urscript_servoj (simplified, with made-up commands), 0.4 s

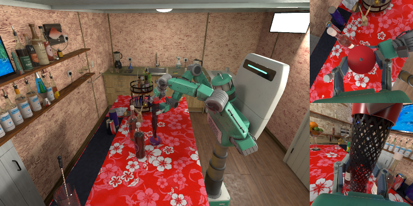R joints 152 5 21 120 -29 54 3, 573 -46 1310, 76 65 3, 65 -76 0, 51. L joints 147 -3 44 59 -10 -64 -20, 565 -52 1406, 28 -43 -86, -84 -54 0, 66. Torso joints 397. Base. Camera 613 1028 1951, -4 -88 -47, -100 4 -1
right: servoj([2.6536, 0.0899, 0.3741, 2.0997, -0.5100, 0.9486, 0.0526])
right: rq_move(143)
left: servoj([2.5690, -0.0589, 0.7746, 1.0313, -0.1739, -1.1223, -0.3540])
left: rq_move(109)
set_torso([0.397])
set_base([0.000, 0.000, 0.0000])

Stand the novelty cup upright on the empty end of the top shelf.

right: servoj([2.6606, 0.0916, 0.3752, 2.1021, -0.5083, 0.9444, 0.0548])
right: rq_move(165)
left: servoj([2.5629, -0.0716, 0.7721, 1.0039, -0.1741, -1.1543, -0.3541])
left: rq_move(132)
